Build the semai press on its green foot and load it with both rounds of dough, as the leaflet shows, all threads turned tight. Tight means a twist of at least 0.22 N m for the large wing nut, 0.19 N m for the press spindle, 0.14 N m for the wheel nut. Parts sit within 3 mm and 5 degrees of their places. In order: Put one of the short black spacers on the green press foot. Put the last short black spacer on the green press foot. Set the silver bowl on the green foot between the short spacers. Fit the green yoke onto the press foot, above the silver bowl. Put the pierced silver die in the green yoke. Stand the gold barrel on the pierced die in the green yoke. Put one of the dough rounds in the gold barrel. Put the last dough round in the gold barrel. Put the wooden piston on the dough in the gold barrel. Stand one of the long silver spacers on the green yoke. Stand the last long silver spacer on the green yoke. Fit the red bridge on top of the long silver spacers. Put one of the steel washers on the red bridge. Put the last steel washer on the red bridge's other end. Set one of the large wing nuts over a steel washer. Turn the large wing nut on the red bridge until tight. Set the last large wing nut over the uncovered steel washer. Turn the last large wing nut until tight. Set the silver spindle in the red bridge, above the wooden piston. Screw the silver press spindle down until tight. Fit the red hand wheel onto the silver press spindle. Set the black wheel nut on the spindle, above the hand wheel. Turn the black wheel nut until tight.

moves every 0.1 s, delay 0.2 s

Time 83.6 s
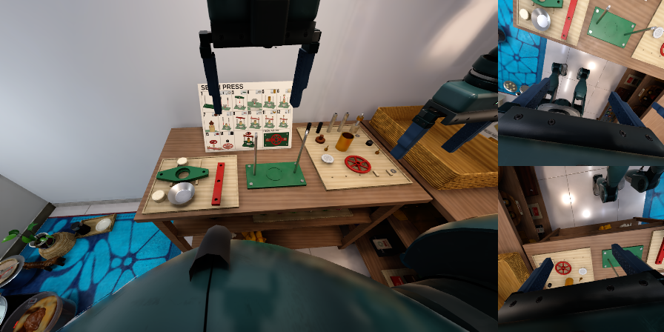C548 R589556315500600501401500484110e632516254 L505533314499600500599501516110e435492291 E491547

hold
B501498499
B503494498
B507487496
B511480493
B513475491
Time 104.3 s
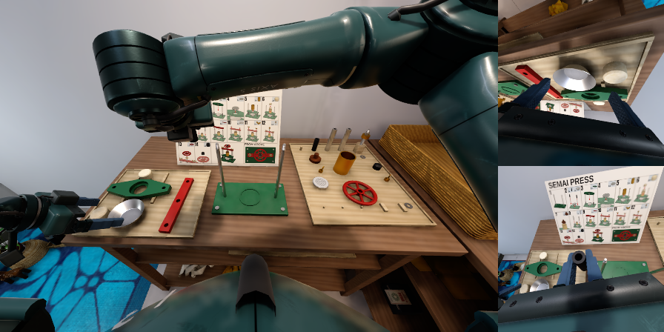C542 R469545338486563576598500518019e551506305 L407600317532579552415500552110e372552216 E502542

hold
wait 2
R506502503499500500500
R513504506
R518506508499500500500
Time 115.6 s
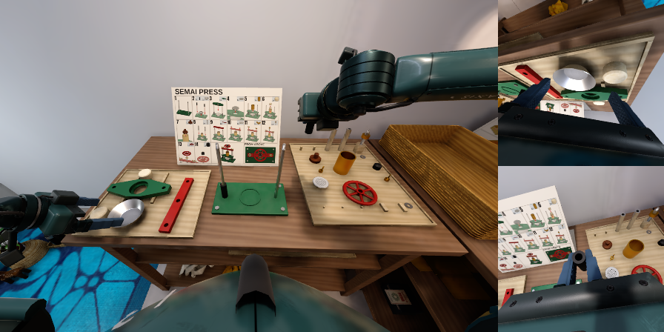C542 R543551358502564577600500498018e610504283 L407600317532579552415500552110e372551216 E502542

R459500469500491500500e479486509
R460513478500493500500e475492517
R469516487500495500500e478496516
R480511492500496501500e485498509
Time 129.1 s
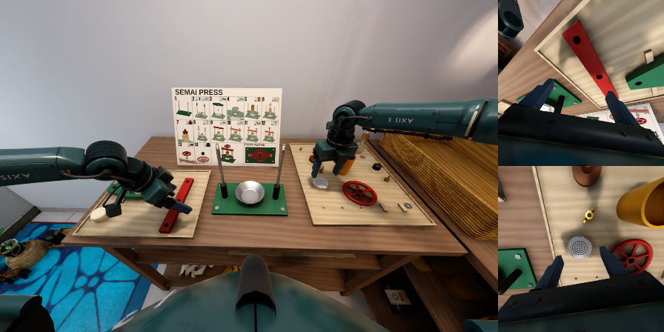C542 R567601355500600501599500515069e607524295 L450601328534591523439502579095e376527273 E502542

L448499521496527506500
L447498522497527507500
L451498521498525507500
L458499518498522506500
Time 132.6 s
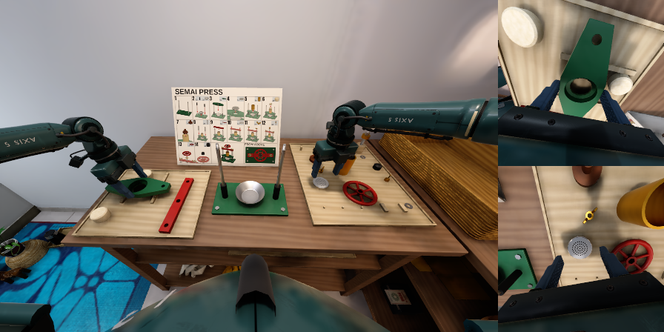C542 R567601355500600501599500515069e607524295 L411605344520598500503500600076e377531276 E502542

L545457482e504482501
L547458481e506482504
L547458482e508481506
L546459483e511479509
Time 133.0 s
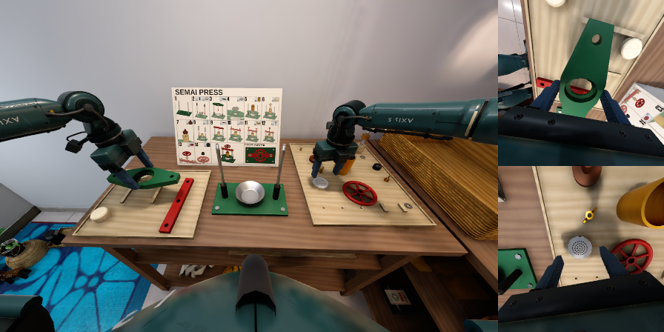C542 R567601355500600501599500515069e607524295 L426587338520598500503500600076e377525275 E502542

L547458482e514478511
L547458482e517476512
L546459482e520473512
L547459482
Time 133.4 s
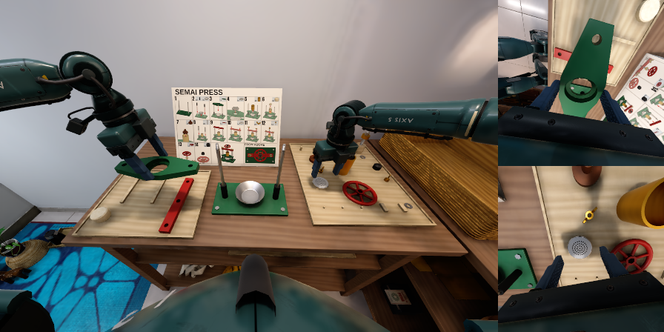C542 R567600355500600501599500515069e607524295 L446570331520598500503500600076e382516278 E502542

L549462484
L553467488
L557480498e541476522
L559493507500500499500e547482525
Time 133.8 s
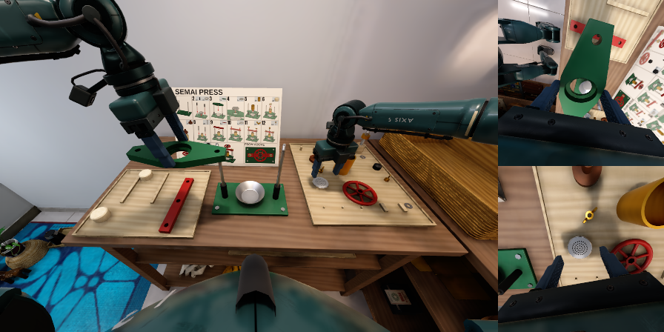C542 R567600355500600501599500515069e607524295 L466553323519598500502500600076e392504284 E502542

L556505514e548490526
L549511517e543498524
L535511515500500499500e532501517
L522507510
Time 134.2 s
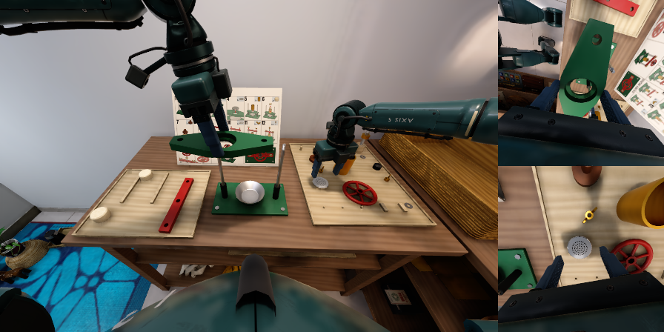C542 R567600355500600501599500515069e607524295 L491549325519598500502500600076e412496295 E502542

L510503506
L504501503
hold
L500499501
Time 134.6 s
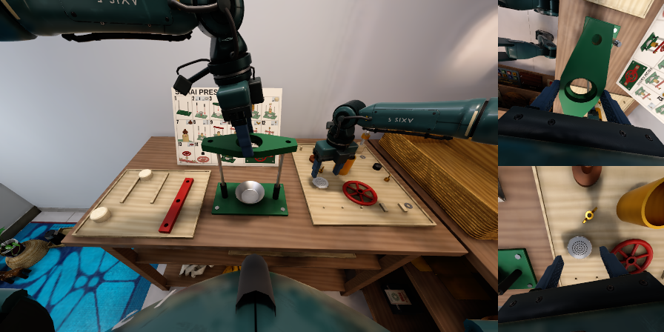C542 R567600355500600501599500515069e607524295 L502552329519598499502500600076e422496300 E502542

hold
L500499500
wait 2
L500500509
L499502518
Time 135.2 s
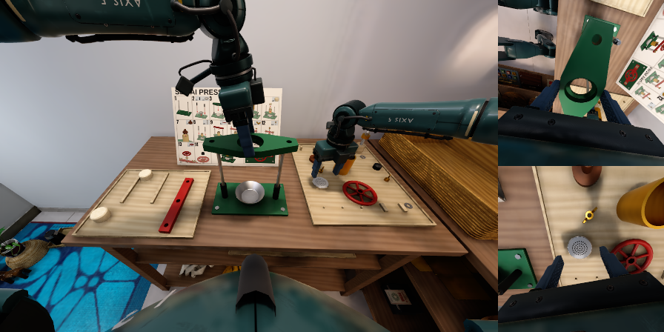C542 R567600355500600501599500515069e607524295 L502553330520598500502500600076e423497300 E502542

L499503522
L499503520
L500504513
L501505506
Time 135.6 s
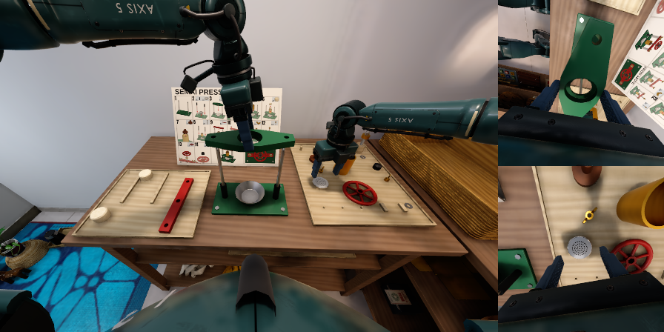C542 R567600355500600501599500515069e607524295 L502554337520598500502500600076e425499302 E502542

L501506502
L501507500
L501509500
L500508500
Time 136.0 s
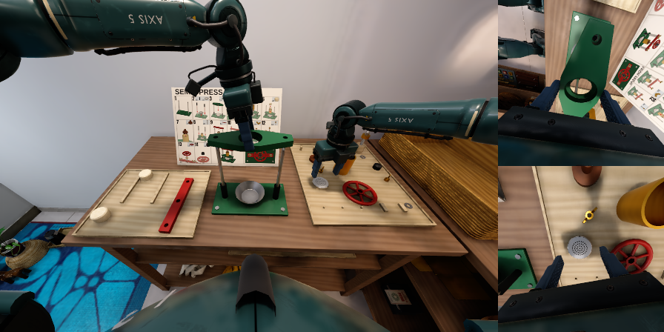C542 R567600355500600501599500515069e607524295 L502557340520598500502500600076e426501304 E502542

L500505500
hold
hold
hold
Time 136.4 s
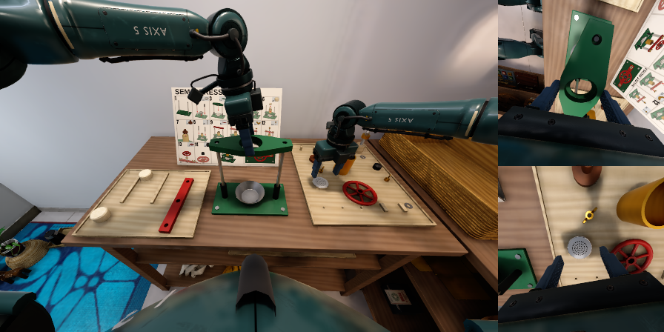C542 R567600355500600501599500515069e607524295 L502560340520598500502500600076e426502305 E502542

L500507500
L500516500
L500528500e499508504
L500535500e500510505
L500538500
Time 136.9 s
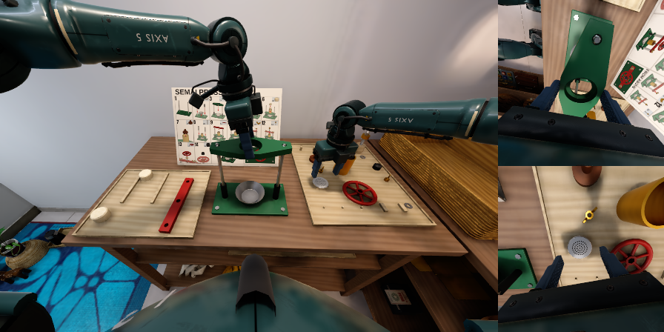C542 R567600355500600501599500515069e607524295 L502563340520598500502500600076e426504305 E502542

L501539501
L501538501
L501536501
L501529501
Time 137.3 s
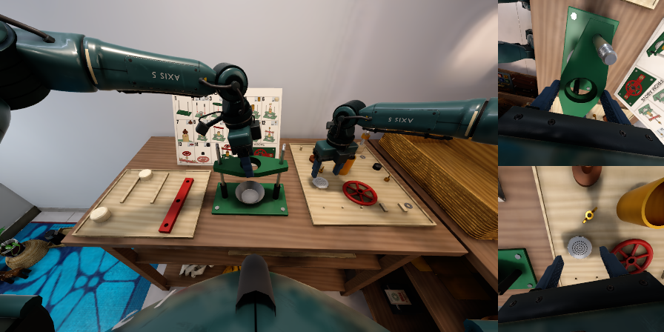C542 R567600355500600501599500515069e607524295 L502578340519598500502500600076e426509308 E502542

L500521501
L500510501
hold
hold
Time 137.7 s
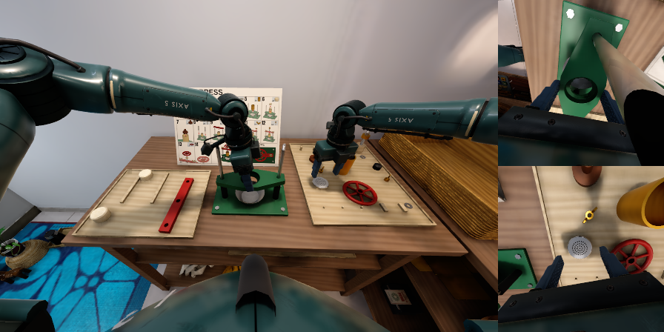C542 R567600355500600501599500515069e607524295 L502593339520598499503500600076e427516311 E502542

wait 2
L500501501501499500500
L500503501
L500505501
L499506501
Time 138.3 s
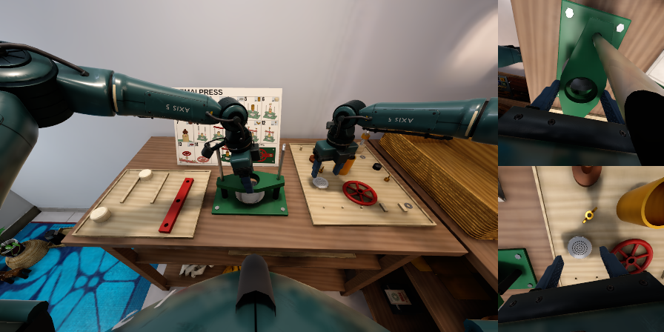C542 R567600355500600501599500515069e607524295 L502594339520598499503500600076e427516311 E502542

hold
hold
hold
L500502501500499499512
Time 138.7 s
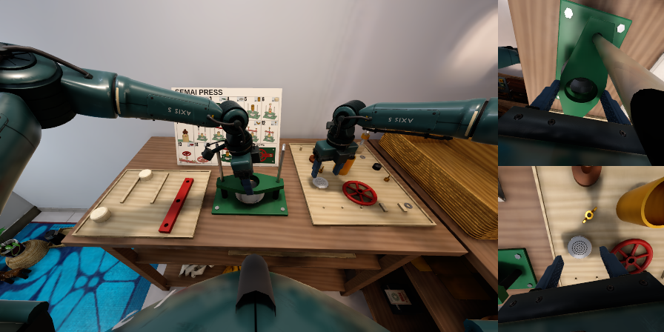C542 R567600355500600501599500515069e607524295 L502596340519598500503500600076e427517311 E502542

hold
hold
hold
hold
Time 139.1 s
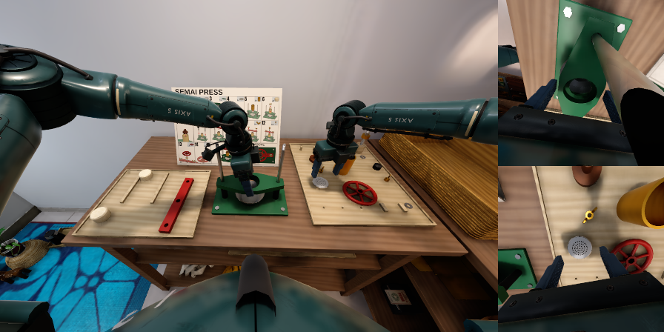C542 R567600355500600501599500515069e607524295 L502596340520598500502500600088e427517311 E502542

hold
R499508500 L500491499
R498515499 L499479499e499487496
R498520499499500500500 L499467500
R499521499 L500459500
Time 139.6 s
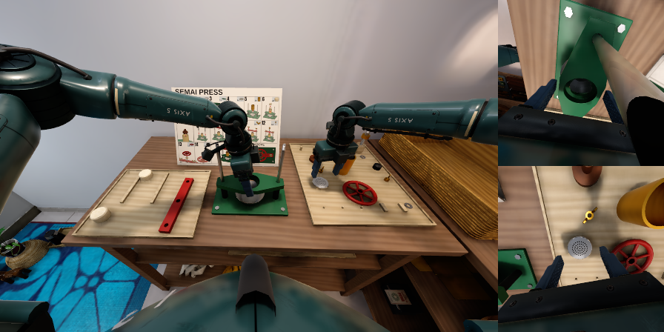C542 R567602355500600501599500515069e607525295 L502595340520598500502500600088e427517311 E502542

R500519500 L500453500
R500514500 L499449500
R500510500 L498448499
R500508500 L494450499500498501497e498479488
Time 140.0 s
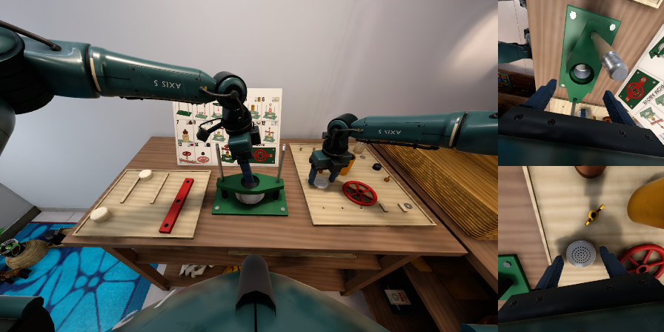C542 R566610355500600500599500515069e606529297 L502578340520598500502499600088e425509308 E502542

R500505500 L479459501500492501500e488480484
L463472503499485502495e476485482
R500503500500500499500 L450494505499480503500e467494482
L445512505499478503496e464501482
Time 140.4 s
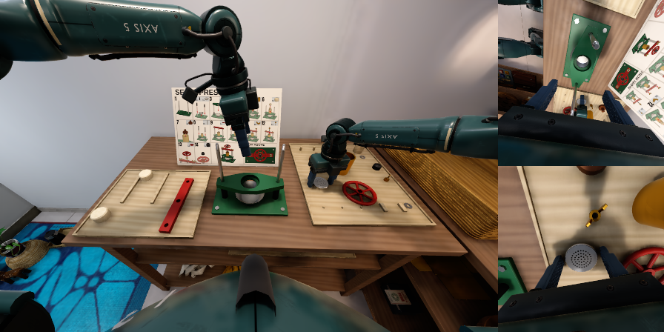C542 R566613355499600500599501515068e605530297 L498557340519598502497499600085e422500303 E502542

L443521505499477503500e464506482
L442523505499476503497e466508482
L442523505498477503500e468509482
L442523504498477503496
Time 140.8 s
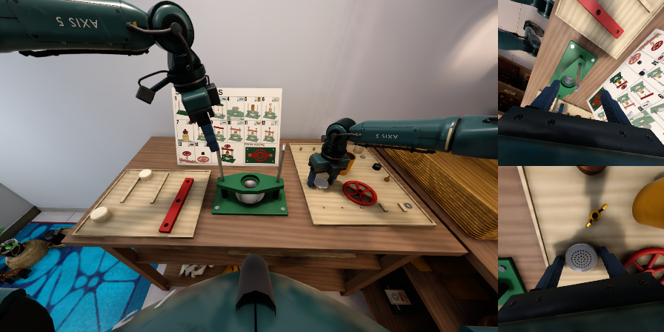C542 R566613355499600500599501515068e606530297 L475559342514599506465500594076e407500295 E502542

L443524505498477503500
L443525506498476503496e474521486
L445526510497476503500e478523490
L447528514497476502496e482526494
